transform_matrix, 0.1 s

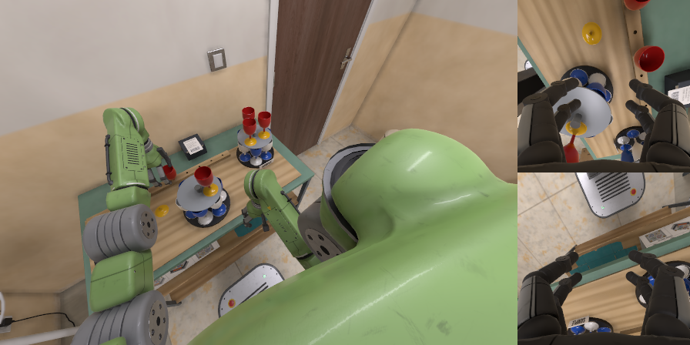R 278 -184 957, 0 1 -100, 38 93 1, 72, tips 18 -44 146, 18 44 147, -18 43 147, -18 -44 147. L 619 42 1043, 0 0 -100, 94 -33 0, 72, tips 19 44 146, 18 -44 146, -18 -44 146, -18 44 147. Base. Camera 81 -42 1608, 47 -33 -82, -57 -82 0
right matrix: -0.926 0.377 0.003 0.278 0.377 0.926 0.006 -0.184 -0.001 0.007 -1.000 0.957; gripper: 0.072; thumb: 0.018 -0.044 0.146; index: 0.018 0.044 0.147; middle: -0.018 0.043 0.147; ring: -0.018 -0.044 0.147
left matrix: 0.331 0.944 0.003 0.619 0.944 -0.331 0.003 0.042 0.004 0.002 -1.000 1.043; gripper: 0.072; thumb: 0.019 0.044 0.146; index: 0.018 -0.044 0.146; middle: -0.018 -0.044 0.146; ring: -0.018 0.044 0.147
base: 0.000 0.000 0.000

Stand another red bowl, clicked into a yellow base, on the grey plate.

right matrix: -0.926 0.377 0.000 0.282 0.377 0.926 0.006 -0.184 0.003 0.005 -1.000 0.955; middle: -0.018 0.044 0.147; ring: -0.018 -0.044 0.146
left matrix: 0.331 0.944 -0.001 0.623 0.944 -0.331 0.003 0.042 0.002 -0.001 -1.000 1.041; thumb: 0.019 0.045 0.146; ring: -0.018 0.045 0.146
base: 0.033 0.000 0.000
